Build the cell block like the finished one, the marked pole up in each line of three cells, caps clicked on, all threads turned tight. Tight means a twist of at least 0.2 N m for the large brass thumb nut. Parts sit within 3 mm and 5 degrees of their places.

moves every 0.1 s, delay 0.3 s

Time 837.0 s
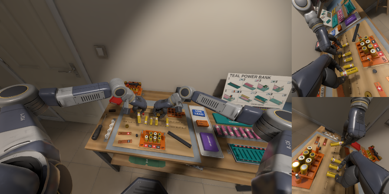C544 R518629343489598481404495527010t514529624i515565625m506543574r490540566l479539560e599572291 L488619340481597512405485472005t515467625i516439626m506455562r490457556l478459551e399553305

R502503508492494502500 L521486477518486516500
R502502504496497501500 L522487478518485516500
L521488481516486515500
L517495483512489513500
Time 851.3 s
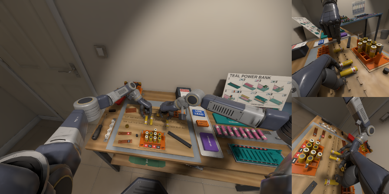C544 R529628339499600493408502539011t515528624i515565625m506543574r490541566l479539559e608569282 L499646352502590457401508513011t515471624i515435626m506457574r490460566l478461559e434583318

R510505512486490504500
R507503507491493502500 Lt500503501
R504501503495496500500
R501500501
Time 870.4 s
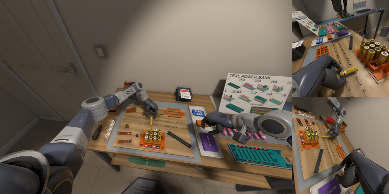C544 R575611309500600500450500586010t515529624i515564625m506544574r491540566l479539559e624552219 L508645351494591458401500513009t515470624i515435625m506457574r490460566l479461560e441583319

Lt500499500i500502500
Lt501493498i501510498m500500498r500500498l500500498
L499494498t501488496i502517495m500500497r500500497
L499487497t502485495i503517494m500500497l501500497
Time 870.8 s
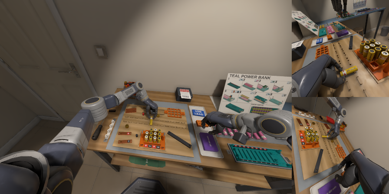C544 R575611309500600500450500586010t515529624i515564625m506544574r491540566l479539559e624552219 L508645351494591459401500513006t515466624i515435625m506457574r490460566l479461560e441583319

L498476495501499500500t502484494i503517494m500500497r500500497e486488502
L496468493503498500500m500500497r500500497l501499498e476484501
L493470492508494501500m500500497l501500498e464484497
L491475491513489501500m500500497r500500497l500500498e455485492
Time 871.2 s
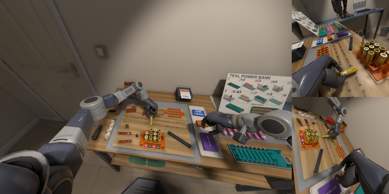C544 R575611309500600500450500586010t515529624i515564625m506544574r491540566l479539559e624552218 L508642351494591459401500513003t515466624i516439625m507456571r490460563l479461557e437581319

L489478489518486502500e451481487
L488479486521484503500m500500497r500499497l500500498e454473485
L489479484521484504500
L491480482521483506500m500500497r500499498l500499498
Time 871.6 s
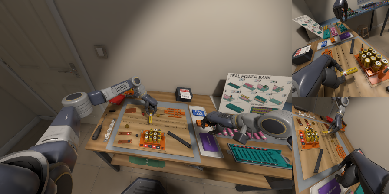C544 R575611309500600500450500586010t515529624i515564625m506544574r491540566l479539559e624552218 L505630348497596473400497500003t515465624i516439625m507456567r490460560l479460554e418573316

L493481481521483507500
L495483481520484508500
L497485481519484510500m500499499r500499499l500499499
L499485480519482513500
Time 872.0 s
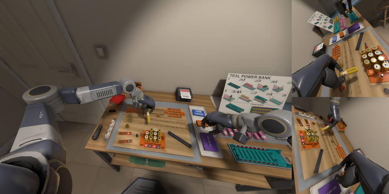C543 R575611309500600500450500586010t515529624i515564625m506544574r491540566l479539559e625552219 L500621343491599505404493473003t515465624i516439625m507456564r490459557l478460552e406553310

L501484481520481514500
L502485484518482514500r499499499
L502491486515484512500
L501501487511489509500
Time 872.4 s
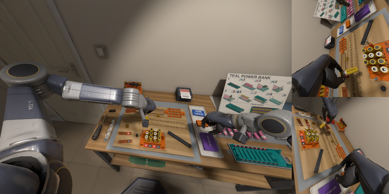C543 R575611309500600500450500586010t515529624i515564625m506544574r491540566l479539559e625552219 L498614336470591530416490447004t515465624i516439625m507455563r490458556l478459551e420537314

L499512488506493506500
Ri501500500 L497523488
L497525490501499501500
Ri500501500 L497519492
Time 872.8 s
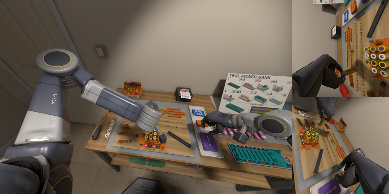C543 R574611309500600500450500586010t515529624i515564625m506544574r491540566l479539559e624551219 L498611330450577539430491429004t515465624i516439625m507455563r489457556l478458551e440536319

Ri499500500 L498511495
Ri499500500 L499505497
hold
hold
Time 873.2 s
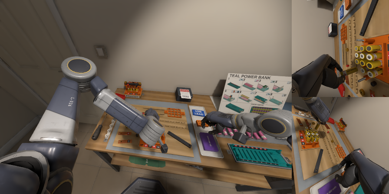C544 R575611309500600500450500586010t515529624i516565625m506544574r491540566l479539559e624551219 L497621326448576539432490428004t515465624i516439625m507455563r489457556l478458551e445543321

L500508498498500498500e501503500
L501516497497500497500e500508502
L501516496e504511502
L502511496
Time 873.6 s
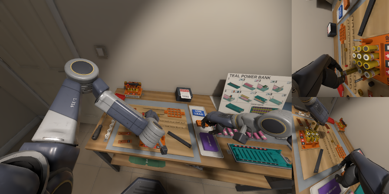C543 R575611309500600500450500586010t515529624i515565625m506544574r491540566l479539559e624552219 L498622326448576539431490428004t515465624i516439625m507455563r489457556l478458551e445543321

L501508497
L499506499
L498504500502500500500
L498503501504500502500
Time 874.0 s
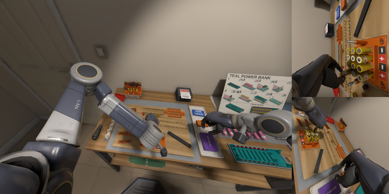C543 R575611309500600500450500586010t515529624i515565625m506544574r491540566l479539559e624552219 L499629325450578537431490428004t515465624i516439625m507455563r489457556l478458551e447548322

L500503498507500504500
L503503494510500506500
L504504491511502507500
L504505490511504506500
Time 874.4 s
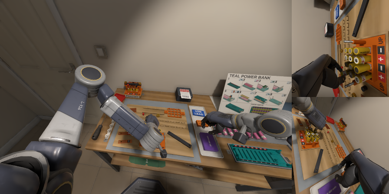C543 R575611309500600500450500586010t515529624i515565625m506544574r491540566l479539559e625552219 L499631325448575540432492428004t515465624i516439625m507455563r489457556l478458551e451550322

L503505490507505503500e523506496
L501505492502505499500
L499504495498505495500
L498503498494503493500
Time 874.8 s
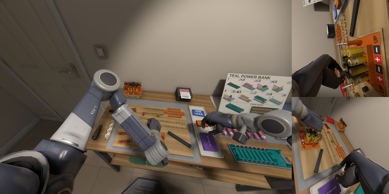C543 R574611309500600500450500586010t515529624i515565625m506544574r491540566l479539559e624552219 L500631323444563554429497429004t513465624i515439625m507455563r489457556l478458551e464554321

L498502498492502493500
L499502498493502493500
L499502499495502495500t505484495r500499500
hold
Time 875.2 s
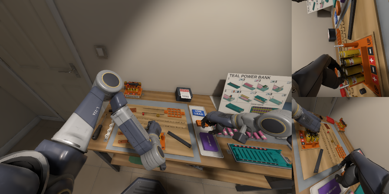C543 R574611309500600500450500586010t515529624i515565625m506544574r491540566l479539559e624551219 L501633321452569554425500434003t513465624i515439625m507455563r489457556l478458551e459552322

hold
hold
hold
hold
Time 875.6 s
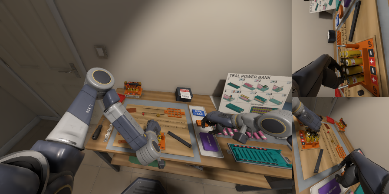C543 R575611309500600500450500586010t515529624i515565625m506544574r491540566l479539559e625552219 L501633321457574551424500435003t513465624i516439625m507455563r490457556l478458551e455552322

hold
hold
Lt507484495
hold
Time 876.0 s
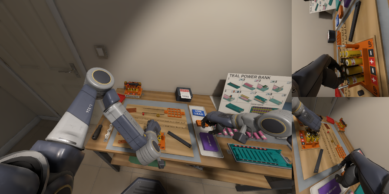C543 R575611310500600500450500586010t515529624i515565625m506544574r491540566l479539559e624552219 L501633321457574551424500435003t513465624i516439625m507455563r490457556l478458551e455551322

hold
hold
hold
hold
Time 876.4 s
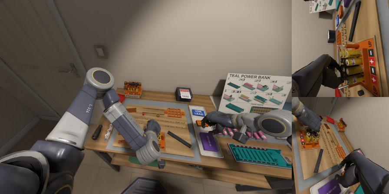C543 R575611309500600500450500586010t515529624i515565625m506544574r491540566l479539559e624552219 L501633321457574551424500435003t513465624i516439625m507455563r490457556l478458551e455551322

hold
hold
hold
Lt507484494i502515495
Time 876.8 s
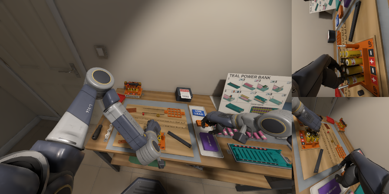C543 R575611309500600500450500586010t515529624i515565625m506544574r491540566l479539559e624552219 L501633321457574551424500435003t513465624i516439625m507455563r490457556l478458551e455551322

hold
hold
hold
Rt500496501i500506501m500500504
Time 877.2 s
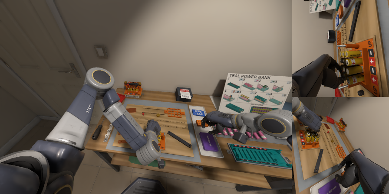C543 R575611309500600500450500586010t515529624i515565625m506544574r491540566l479539559e624552219 L501633321457574551424500435003t514465624i515439625m507455563r490457556l478458551e455551322

Rt500483503i501518503m499503521
Rt500471502i503529501m499525542
Rt501467498i507531497m500548542 Lt508484495
Rt501476496i506522496m501556526
Ri505512497
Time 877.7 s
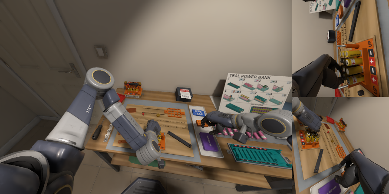C543 R575611309500600500450500586028t514518626i516578628m505544590r491540566l479539559e624552219 L501633321457574551424500435003t514465624i515439625m507455563r490457556l478458551e455551322

Rm501518500
Ri501501500
hold
Rm500501500
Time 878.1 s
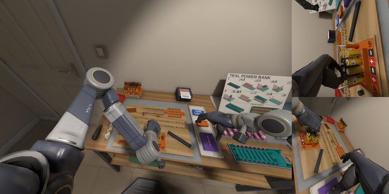C543 R575611309500600500450500586096t515489623i523605624m506603626r491540566l479539559e624552219 L501633321457574551424500435003t514465624i515439625m507455563r490457556l478458551e455551322

hold
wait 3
Le495510501
Le489518502
Rt500507501i500496501m500495500 Lt507488496i502511496e487520502
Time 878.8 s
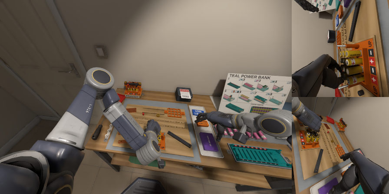C543 R575611309500600500450500586096t515488623i524606624m506607625r491540566l479539559e624552219 L501633321457574551424500435003t514465624i515439625m507455563r490457556l478458551e455551322

R497501503500501500500i500495501m500494500e501495505 L499502498500500500500t502496499i500504499e491517501
R495503509500503500500i500494501m500494500 Lt500501500i500499500e495512501
R492508517500506500500t499504501i500498501m500498501 L499502499t501502500i500498500
R488512525500509500500t499500500i500498500m500498500 Lt501502500i500498500
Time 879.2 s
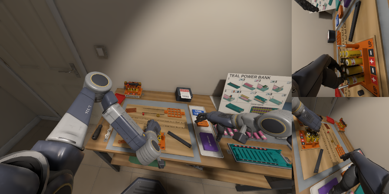C543 R574611310500600500450500587096t516492624i523603625m506604625r491540566l479539559e625551220 L501633321457574551424500435004t514465624i515439625m507455563r490457556l478458551e450558323

R485516533500512500500 Lt502502500
R483518538501514500500t500499500 L498501499
R483517536501514500500 L498496499
R485514531501512500500 L498489499t503502501
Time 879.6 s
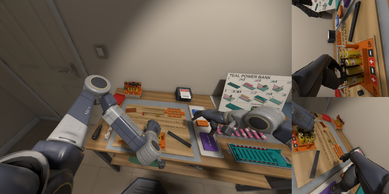C543 R570617321500600499462501593088t515496624i523598626m506599625r491540566l479539559e625548236 L501633321456574551424500435007t512467623i515436625m507455563r490457556l478458551e449559323

R488510524501509500500 L499479499
R490509518500508499500 L496471501499500499500t501502500i500501500m500501504r500501502l500501501
R490510521500509499500 L487473508497499497500m500501506r500502506l501502505
R487513528501510500500e486514535 L477481518494499494500t500501500i499500500m500501504r500501504l500501504e445477491
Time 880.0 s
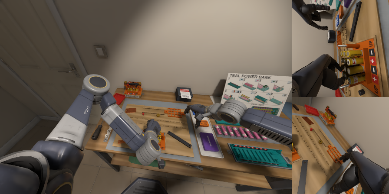C544 R564623334499600500478500597088t515495624i523598626m506599625r491540566l479539559e623554254 L501629321456574551424500435009t514469624i515436625m507455563r490457556l478458551e448557322

R483517535501512500500e480516541 L466487527490499492500i500499500m499500507r501503504l501501503e422476480
R482518539500514500500 L458490529488499490500r500502504l501500502e412480465
R484516534500513500500 L456491523489499489500e418484455
R487512527501511499500 L458491515490498489500m500500502r500500502l500500502e430494450
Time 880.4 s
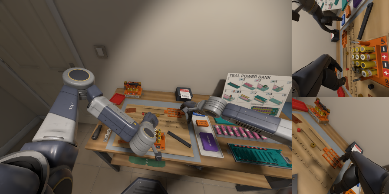C543 R559629346500600500492500600088t515495624i523598626m506599625r491540566l479539559e617560270 L494620326461580545425500434010t515471624i515436625m507457568r490458560l478460555e424547318

R492508518501507499500 L467493506491498491500r500500502l500500502e447507456
R496505510501504500500 L474495501493499493500m500500501e460515462
R499502505 L472495499493499494500r500499501l500500501e466513460
L466494496491499493500r500499501l500500501
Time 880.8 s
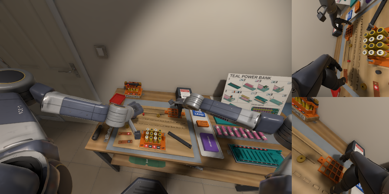C544 R553636360500600500510500599088t515495624i523598626m506599625r491540566l479539559e608566283 L477617335473592529426500433010t515471624i515435625m506457573r490461564l478460557e394545298

R499499499500500500500 L457493490489499490500
L452492486489498489500
L456492486490498490500
L464494487491499492500
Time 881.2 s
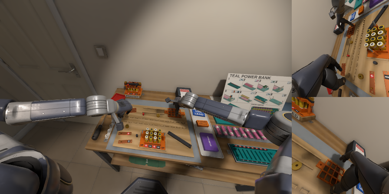C544 R553637362500600500513500599088t515495624i523598626m506599625r491540566l479539559e607567284 L463614333484597517427499432010t515471624i515435625m506457574r490460566l478460559e379545275

L476497490494500494500
L487498493496500496500
R501500499 L495499496e500502496
Le501496502
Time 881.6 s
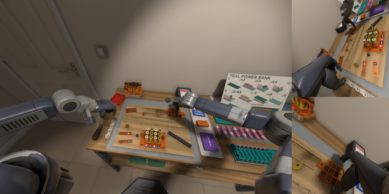C543 R553637363500600500513500599088t515495624i523598626m506599625r491540566l479539559e607567285 L446612328498600503429500430010t515471624i515435625m506457574r490460566l478460559e374548253

hold
hold
hold
hold
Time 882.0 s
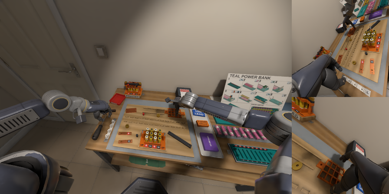C544 R553637363500600500513500599088t515495624i523598626m506599625r491540566l479539559e607567284 L444611327500600500429500430010t515471624i515435625m506457574r490460566l478460559e373549251

R501499499
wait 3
R501503499
R501508500 L501499499
R501514500
R501518499
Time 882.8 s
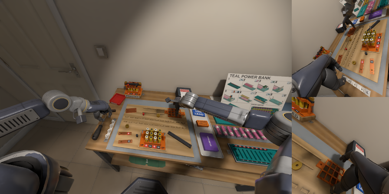C544 R553637363500600500513500599088t515495624i523598626m506599625r491540566l479539559e607567284 L444611327500600500429500430010t515471624i515435625m506457574r490460566l478460559e373549251

R500516499
R500512499
R501508499
R500505499
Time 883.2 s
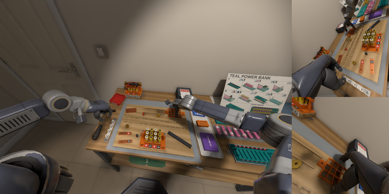C544 R553644363500600500513500599088t515495624i523598626m506599625r491540566l479539559e606572284 L444611327500600500429500430010t515471624i515435625m506457574r490460566l478460559e373548251

R500502499
hold
hold
Rt500504500i500496500m500495500
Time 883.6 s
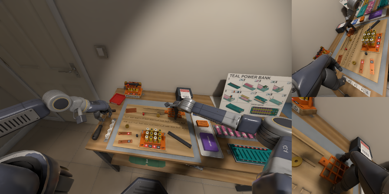C544 R553647363500600500513500599088t515495624i523598626m506599625r491540566l479539559e606574284 L444611327500600500429500430010t515471624i515435625m506457574r490460566l478460559e373548251

Rt500505500
Ri500496500m500494500
Rt500504500i500496500m500495500
Rt500504500i500496500m500495500
Rt500504500i500496500m500495500
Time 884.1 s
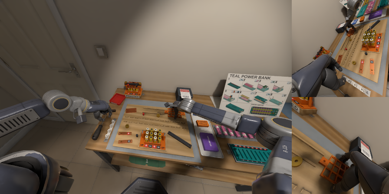C544 R553647363500600500513500599080t515499625i523594626m506594625r491540566l479539559e606574284 L444611327500600500429500430010t515471624i515435625m506457574r490460566l478460559e373548251

Rt500499500i500496500m500500501
Rt500506500i500498500m500497500r500500499
Rt501514501i500496501m500494500r500500497l500501498
Rt501520500i500493500m500491499l501500497
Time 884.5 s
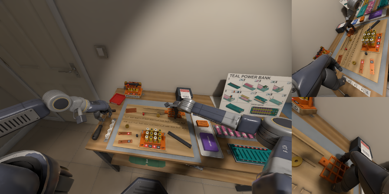C544 R553647363500600500513500599074t515501624i523590625m506590625r491540566l479539559e606574284 L444611327500600500429500430010t515471624i515435625m506457574r490460566l478460559e373548251

R501497499r500500497l501501497
R500493499i500491500m500490499r500500497l501501498e500493502
R500485499l500500498
R499478497r499500497l500500498
